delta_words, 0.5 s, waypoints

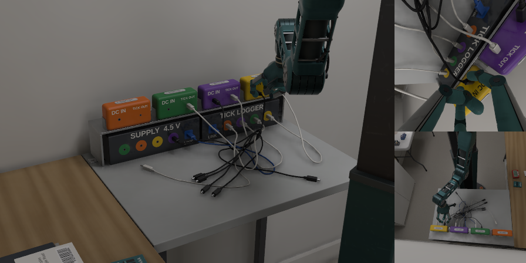R 207 607 1552, -32 78 54, -40 -63 66, 34, tips 0 30 106, 21 12 152, -20 11 152. Base. Camera 1563, 0 43 90, 100 0 0

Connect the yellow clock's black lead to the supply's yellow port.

R right 11 up 8 near 20 tipaway 1 cw 1 close 2t500500501i498499501m501499500
